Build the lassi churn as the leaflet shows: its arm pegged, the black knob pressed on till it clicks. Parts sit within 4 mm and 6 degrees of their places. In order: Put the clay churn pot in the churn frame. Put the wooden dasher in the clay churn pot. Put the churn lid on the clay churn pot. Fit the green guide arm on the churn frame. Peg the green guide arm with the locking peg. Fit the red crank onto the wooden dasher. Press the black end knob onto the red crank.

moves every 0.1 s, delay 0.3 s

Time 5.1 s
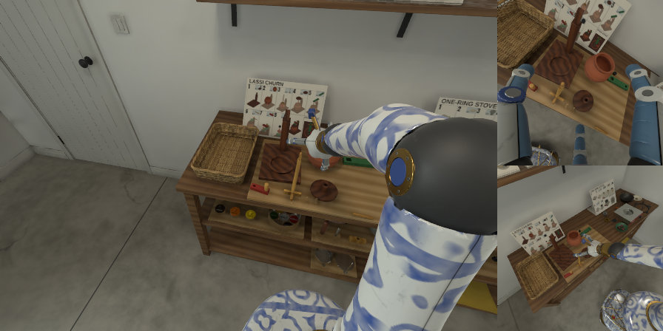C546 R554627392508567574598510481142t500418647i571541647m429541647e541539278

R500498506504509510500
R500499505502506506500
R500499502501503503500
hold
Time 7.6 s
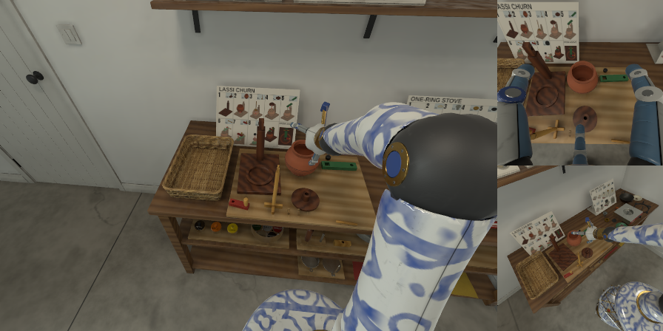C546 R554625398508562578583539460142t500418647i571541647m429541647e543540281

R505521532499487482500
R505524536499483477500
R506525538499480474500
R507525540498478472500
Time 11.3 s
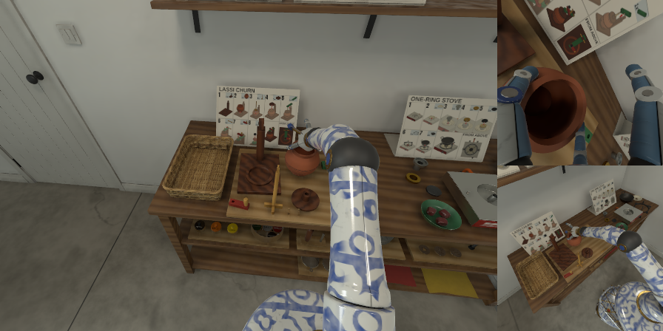C546 R562665445508564576589462523136t500424647i571541647m439535648e549583327

Rt500506500m509494500
Rt500506500m510493500
Rt500508500m512491500
Rt500510501m512490501
Rt500512501
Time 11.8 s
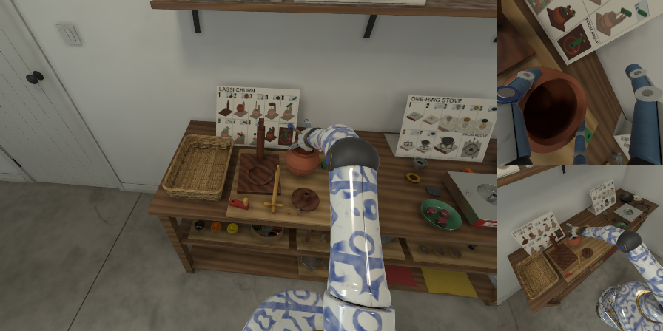C546 R562666445508564576589462523129t500430646i571541647m444533647e549583327

R500497499t500515502
Rt500518502
R500496500
hold
R500497499t500507499
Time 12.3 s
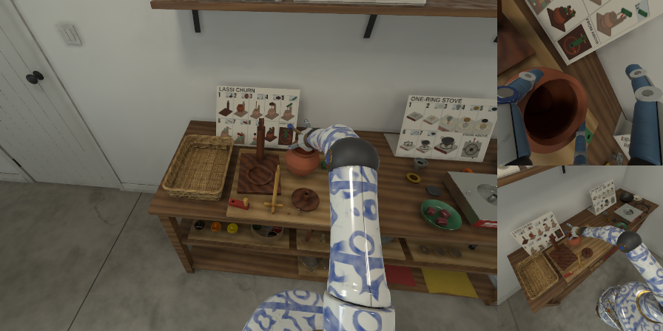C546 R562666444508564576589462523127t500432646i571541647m445534647e549583327

Rt500506499
R500496499
R499493498t500511500
R496489496t500515501
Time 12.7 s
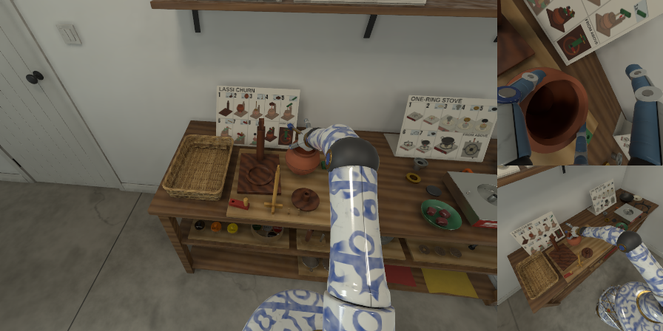C546 R562665445508564577589462523127t500434646i571541647m444535647e549583327

R492485493499499500500t500520502
R486479490498498500500
R481477486498497500500
R473477482498496500500
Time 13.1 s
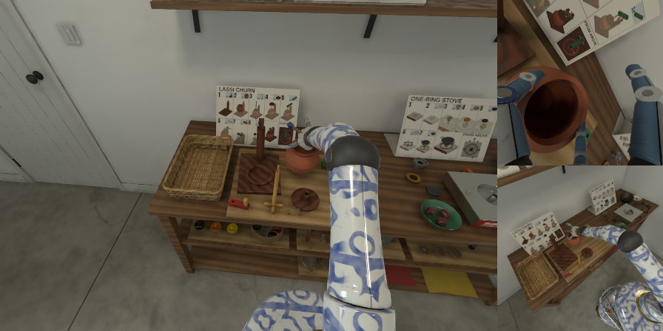C546 R561663444508564577589462523127t500434645i571541647m444535647e549581326

R467480479498495500500
R460483478498493501500
R456487479498492501500
R453491483498492501500
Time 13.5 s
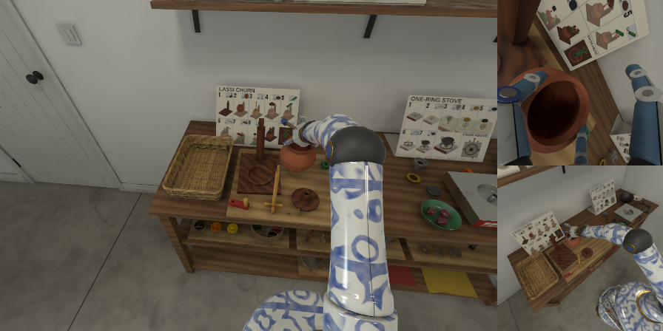C546 R551655438504565576588462528126t500438647i571541647m442537646e546572321

R453496488498492501500
R454500492499493501500
R458502496499494500500t500504499
R464503499499495500500t500504498
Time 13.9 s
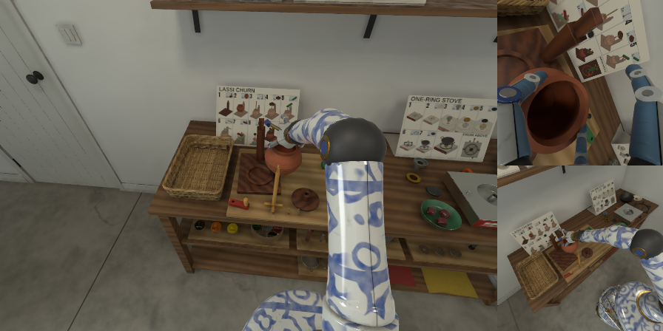C546 R533650431495566575585463538126t500438647i571541647m442538646e540564315

R472503501499496500500t500503498
R480503502500497500500t500509500
R487501502500498500500t500516501
R493500501t500522502
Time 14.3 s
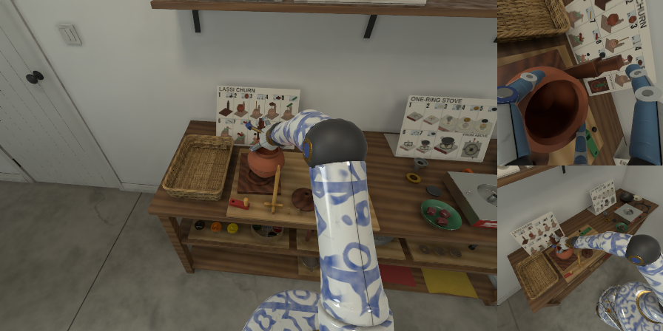C546 R516652430489567574582464545127t500434645i571541647m444534647e533564315

hold
hold
Rt500505501
Rt500508499
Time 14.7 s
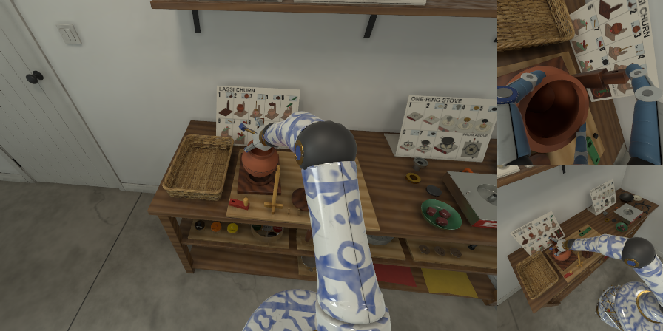C546 R511654431487567574581464547126t500437646i571541647m443536647e530566317

Rt500510499
Rt500512500
Rt500516501
R500499499t500519501
